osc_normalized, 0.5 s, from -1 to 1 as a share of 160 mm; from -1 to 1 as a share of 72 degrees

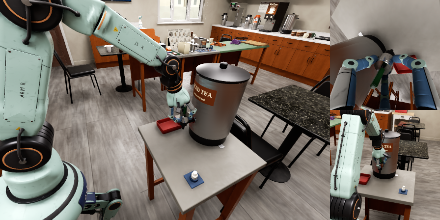R 499 26 965, 35 -3 -94, -56 79 -23, 39, tips 0 -28 146, 24 14 146, -24 13 146. Camera 211 -436 1365, 32 76 -57, 93 -37 3

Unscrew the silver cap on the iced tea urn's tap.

[0.000, 0.002, 0.003, -0.136, 0.010, 0.362, 0.67, 0.000, 0.000, 0.000, 0.000, 0.000, 0.000, 0.000, 0.000, 0.000]
